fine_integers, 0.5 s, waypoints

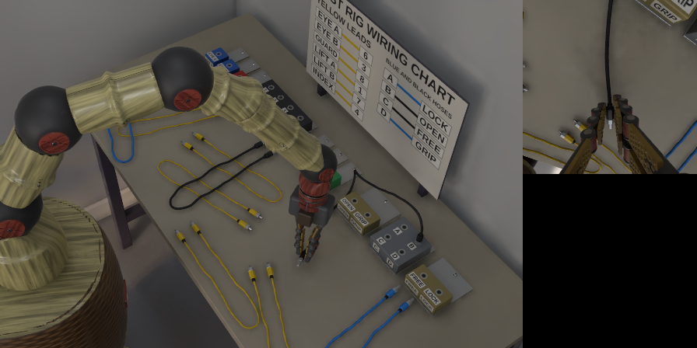R 628 47 52, -7 -12 -99, 83 -56 1, 13. Base. Camera 354 -866 1502, 11 62 -78, 99 -17 1
62804,4714,5229,27069,14373,-1769,1273,0,0,0

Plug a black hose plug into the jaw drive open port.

67729,7570,11334,33158,14834,-29,30,11,-1,0
